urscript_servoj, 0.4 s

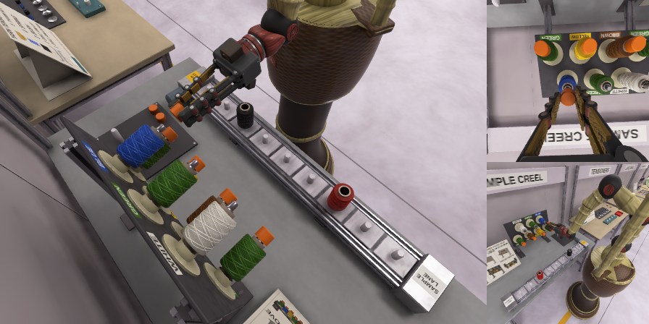R joints -39 1 55 107 23 -63 -6, 581 318 383, 93 30 -21, -31 95 0, 31. Torso joints 440. Base. Camera 617 723 820, -19 -47 -86, -91 41 -2
servoj([-0.6741, 0.0131, 0.9686, 1.8689, 0.4004, -1.0921, -0.1085])
rq_move(194)
set_torso([0.440])
set_base([0.000, 0.000, 0.0000])

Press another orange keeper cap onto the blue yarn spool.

servoj([-0.6733, 0.0371, 0.9409, 1.8818, 0.3980, -1.0995, -0.1042])
rq_move(221)
set_base([0.000, 0.000, 0.0002])
